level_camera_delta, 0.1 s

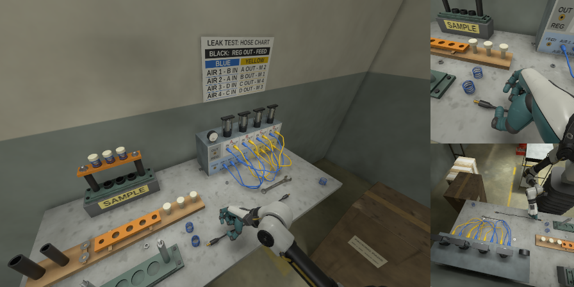R 36 601 307, -49 84 -24, -45 -1 90, 18, tips 17 24 106, 17 70 108, 6 44 74, -10 40 66, -21 39 59. Base. Head -22 33. Camera 1500, 0 56 83, 100 0 0

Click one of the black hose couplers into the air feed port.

R496506498500500500499t500500500m500499500r500500500l500500499 B500500500
